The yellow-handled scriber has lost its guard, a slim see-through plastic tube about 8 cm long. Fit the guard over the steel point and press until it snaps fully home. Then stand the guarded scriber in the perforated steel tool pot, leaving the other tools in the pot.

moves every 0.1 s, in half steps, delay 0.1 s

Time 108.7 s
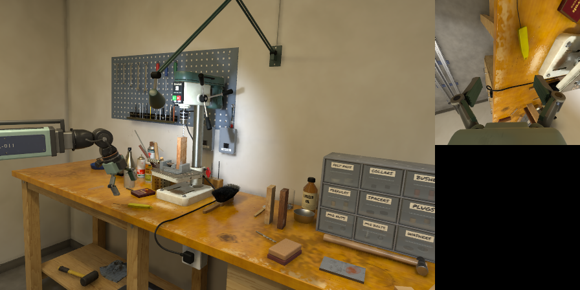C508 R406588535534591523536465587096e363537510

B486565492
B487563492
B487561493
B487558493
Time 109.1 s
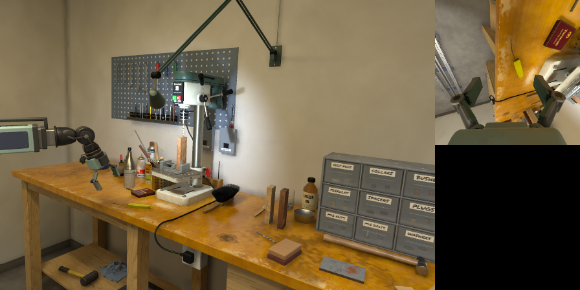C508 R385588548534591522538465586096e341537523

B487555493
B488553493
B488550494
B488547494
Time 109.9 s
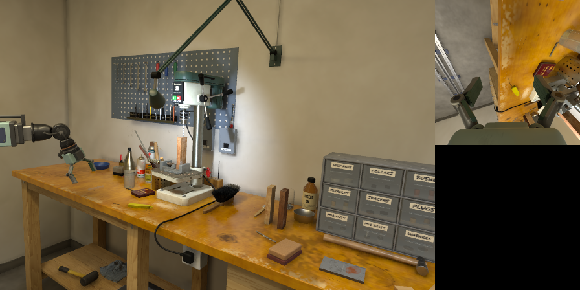C508 R351588567535591521541465584096e308537543

B492531496
B492528496
B493524497
B495521497
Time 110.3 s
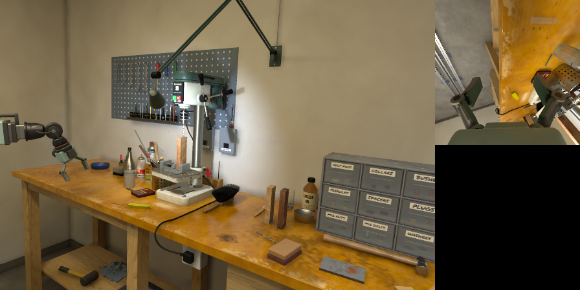C508 R341588572535591520542465584096e298537549

B496517498
B496513498
B497509499
B498506499
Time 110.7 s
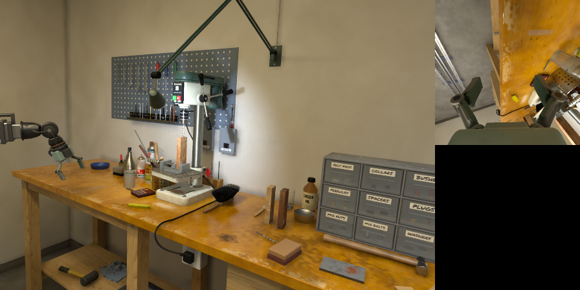C508 R335587575535591520543465584096e293537552

hold
hold
hold
hold
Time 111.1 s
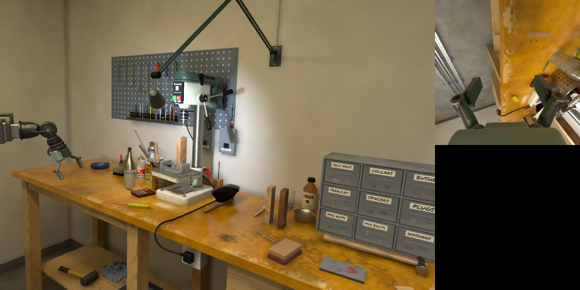C508 R335588576535591520543465583096e293537552

hold
R503500509499512501500
R508500520494526503500
R512500539491548505500
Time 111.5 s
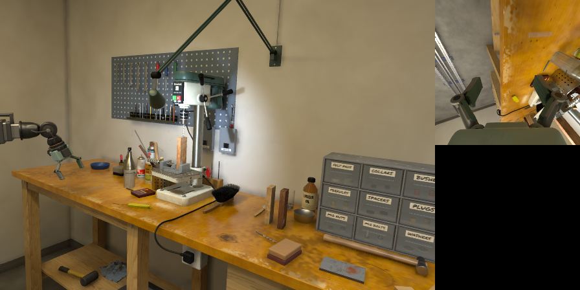C508 R335588576536592518546466582096e293536555

R515500551487566507500
R519500561486580511500
R519500567485586514500
R519500567488590514500
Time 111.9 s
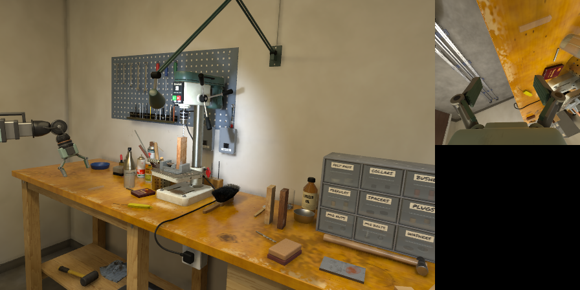C508 R338588585534594497577475559096e300535575

R518500568490590515500
R518500568492590518500
R518500568495590518500
R516502570498588518500
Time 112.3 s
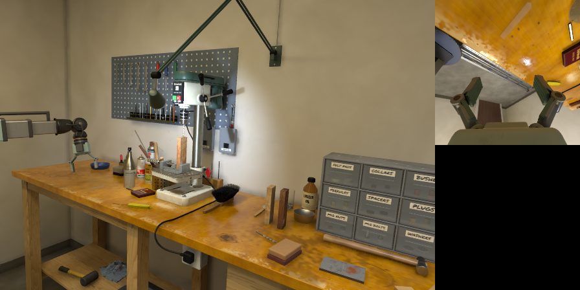C508 R341588598516596476598486510096e315534597

R518502571499586520500
R526510577501576518500
R534518577502564514500
R535522569503544509500
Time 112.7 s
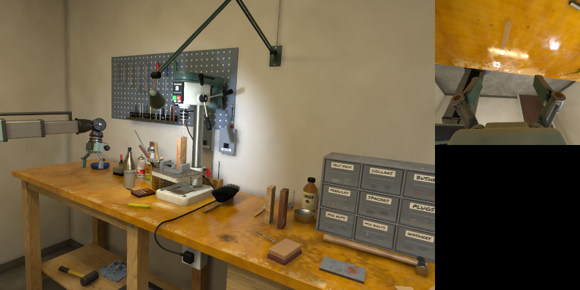C508 R345589611492596473592497461096e332535611

R528520553501526504500
R519516535501512501500
R511510520501506501500
R507504510
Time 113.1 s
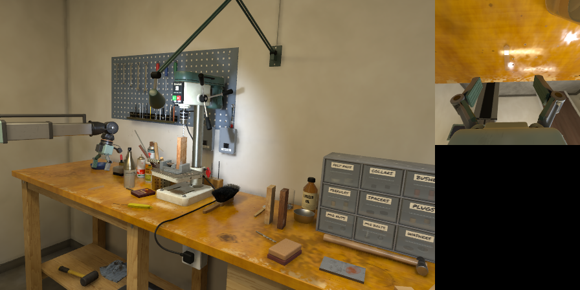C508 R349592620485596476584500446096e339538617

hold
hold
R500500500
hold
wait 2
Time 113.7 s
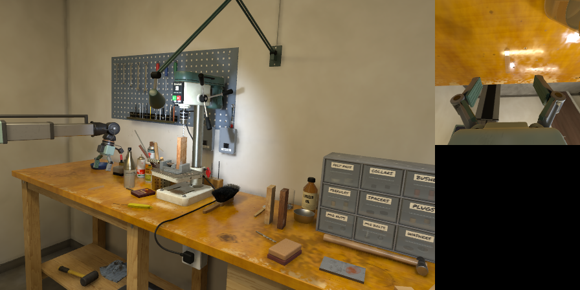C508 R350592621485596476584500446096e340538618

R500520500496500501491
R499542501491502505478
R499562501488502508500
R499570499487502509470
R497564497487502509500
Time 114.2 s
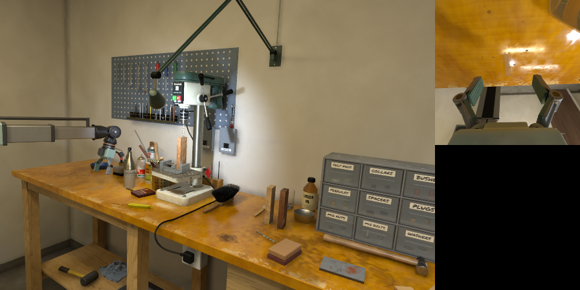C508 R350600621481594472584500445073e342547621

R497554497488502508500
R500536500491500505500
R501524499494500503500
hold
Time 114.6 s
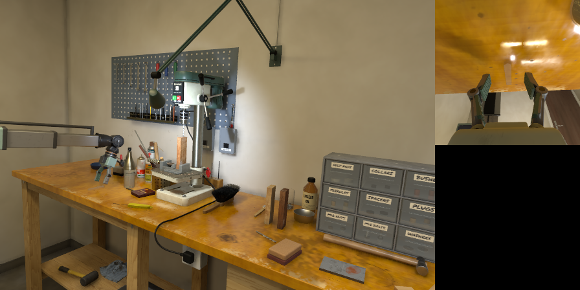C508 R349609620477591466583500444066e344555624

R499504499499500501497
R499500499500500500500
hold
R500500500
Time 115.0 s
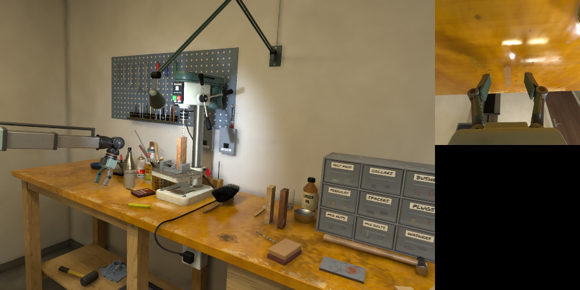C508 R349610620477591465583500444063e344556624

hold
hold
R497510497500500500466
R496518496500500500460
R497516494499500501460
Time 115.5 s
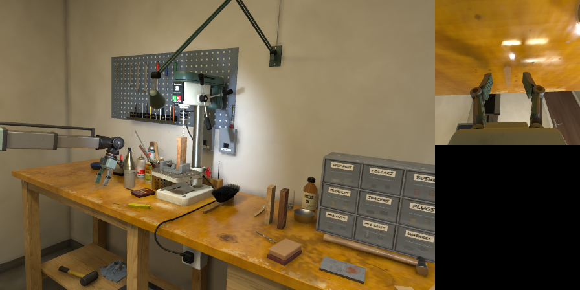C508 R349611620477591465583500444041e344557623

R499508496500500500481
hold
R499504499500500500500
R499504499500500500495
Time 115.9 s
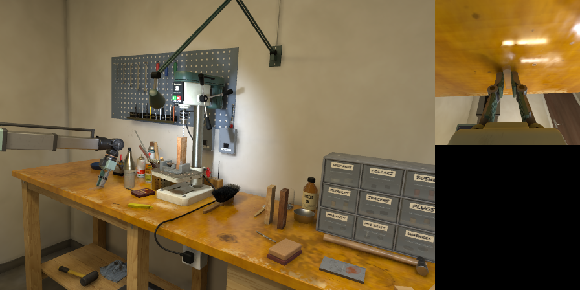C508 R349612620477591465583500444014e343558623

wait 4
R503482489500490500500
R506460478499478501500
R511440456500458500500
R515436442500442500500
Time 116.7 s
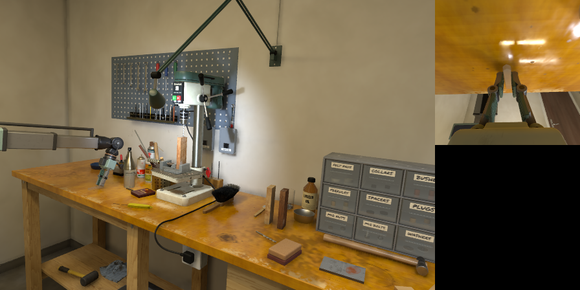C508 R350608617479591463587500451014e342553621

R518454431500430500500
R519476427499426499500
R522492427499424499500
R521498428499424499500
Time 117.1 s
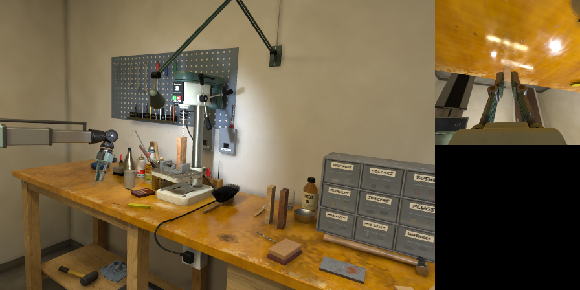C508 R353600605496591458600500491014e335547611

R519500427499424501500
R516500427499424501500
R515500428500424500500
R514500430500424500500
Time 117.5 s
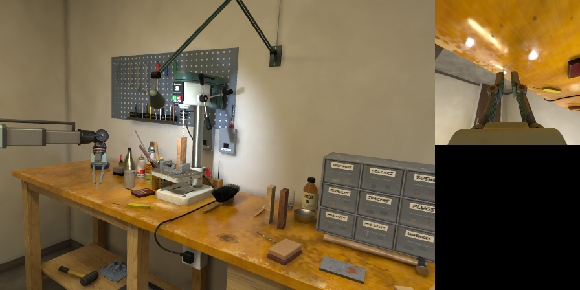C508 R356600592515591461593501537014e327547597

R512502431499424499500
R511504432499424499500
R509504431500424500500
R509506431500424500500
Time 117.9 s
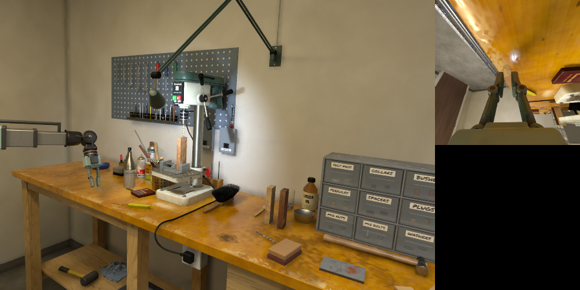C508 R358601580532591472566500575014e319548579

R513514433500426500500
R518526437500430500500
R523540451500446500500
R524546467500464500500
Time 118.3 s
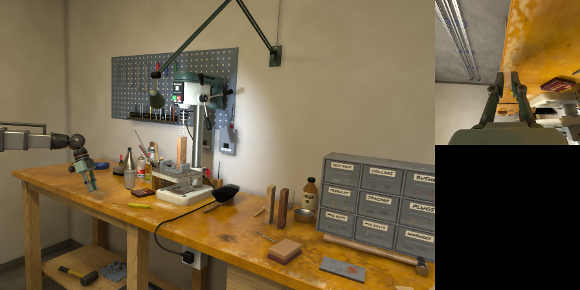C508 R361604568540591489527500596014e316551561

R519538482500480500500
R513526491
R506512495
hold
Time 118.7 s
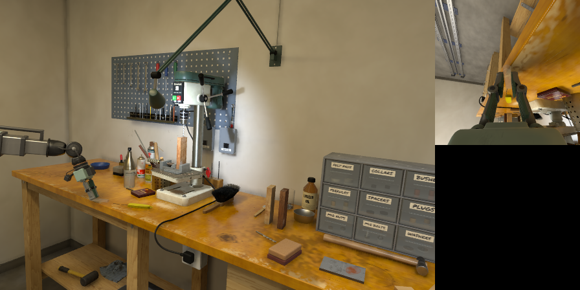C508 R364610564542591494514500599014e318555557

hold
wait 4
R511502495500498497500
R520502489
R529502490
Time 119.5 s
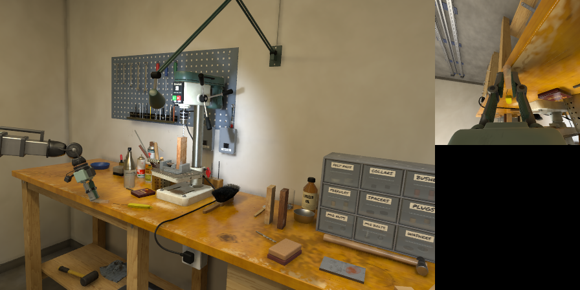C508 R365611564542590494514500599014e319556556

R529502492
R527502497
R521502496
R519502496
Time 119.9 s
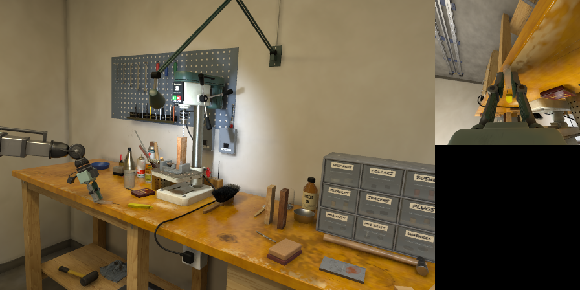C508 R370611563543590494514500599014e324556556

R519504496
R519504496
R520504498
R521500496
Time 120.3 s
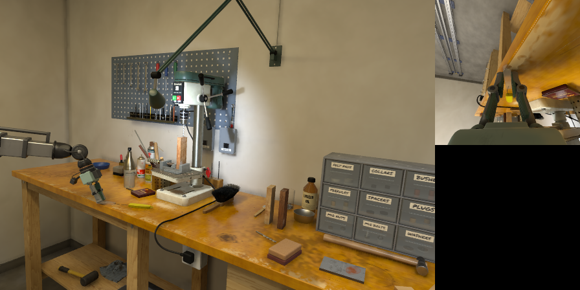C508 R374612562543590494514500599014e327557555

R523498495
R528496495
R533498494
R538500494
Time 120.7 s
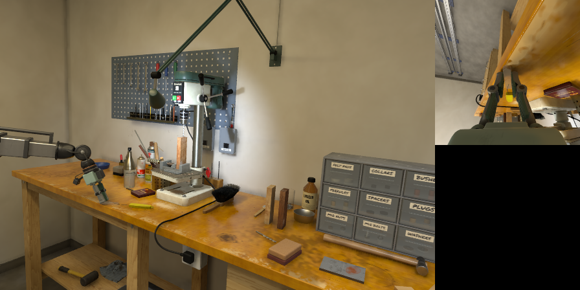C508 R378611561543590494514500599014e332557555

R538502494
R533500494
R524500497
R514500498
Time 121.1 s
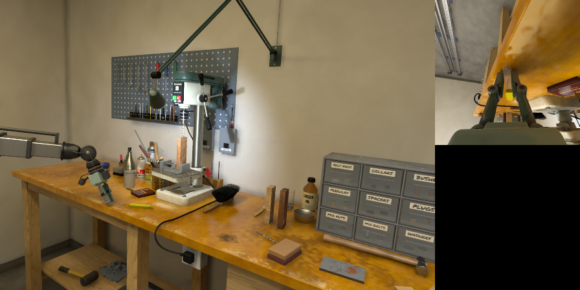C508 R384611560543590494514500599014e337557554

hold
hold
hold
R508500500
R516498499
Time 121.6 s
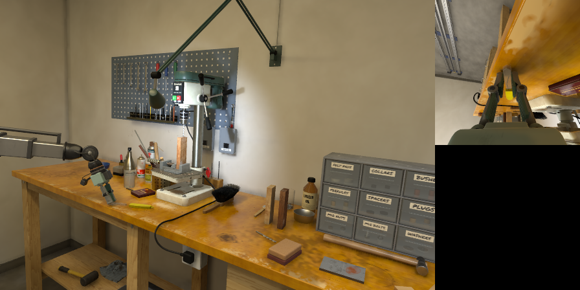C508 R386611560543590494514500599014e338557554

R521498499
R521500496
R519500496
R517500498
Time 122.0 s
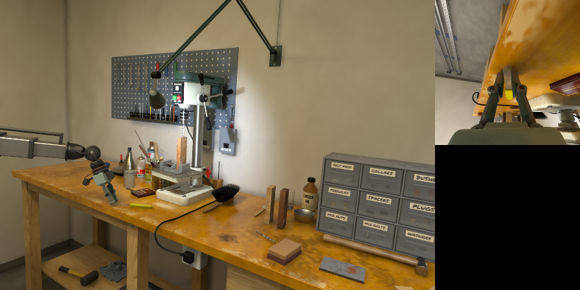C508 R389611560543590494514500599014e342557554

R514500498
R514500498
R514500498
R514500498
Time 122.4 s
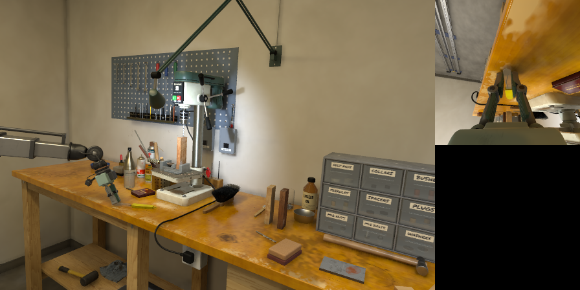C508 R392611559543590494514500599014e344557554

R508500500
R501500501
R490498504
R483500502
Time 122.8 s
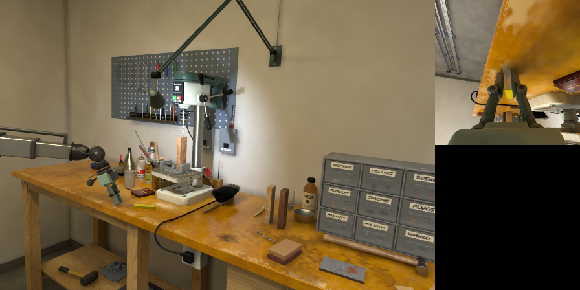C508 R393611559543590494514500599014e345557554

R483500502
R487500501
hold
hold
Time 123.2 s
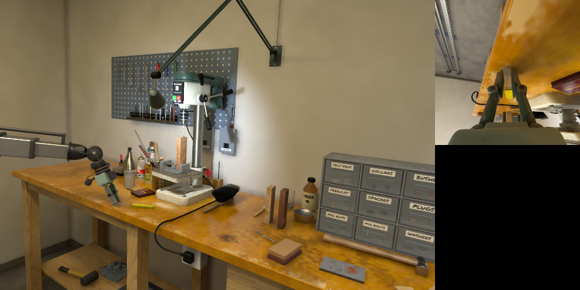C508 R390611560543590494514500599014e343557554

hold
R482500501
R462500503
R443500507
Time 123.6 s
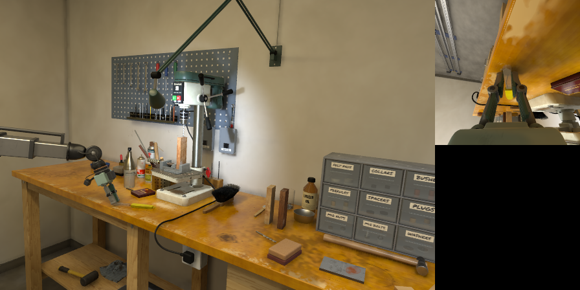C508 R388611560543590494514500599014e340557554

R437500509
R436500511
R436500511
R440498509
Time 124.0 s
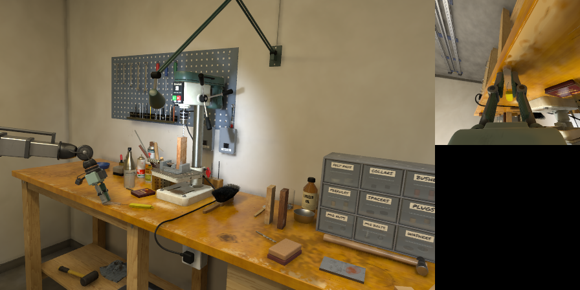C508 R376611561543590494514500599014e329557555

R449496507
R462494506
R474496505
hold
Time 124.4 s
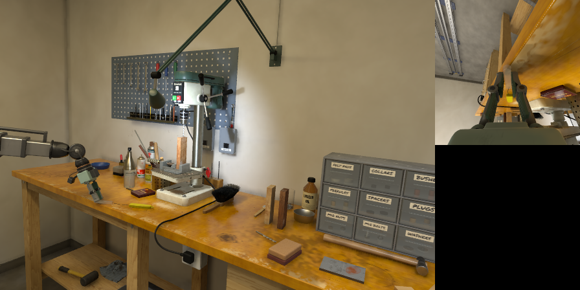C508 R369610563543590494514500599014e322556556

R496500501
hold
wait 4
R513500499
R524502499
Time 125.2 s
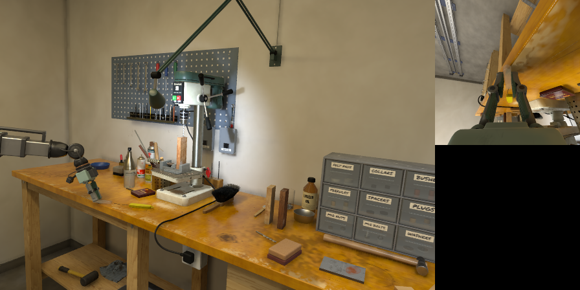C508 R368610563543590494514500599014e321556556

R528504498499500501500
R524504499
R520502498
R517502498
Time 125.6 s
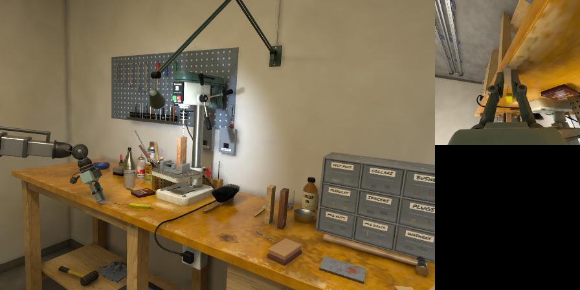C508 R373611562542590494514501599014e326556556

R519504496
R519504496
R521500496
R523498495
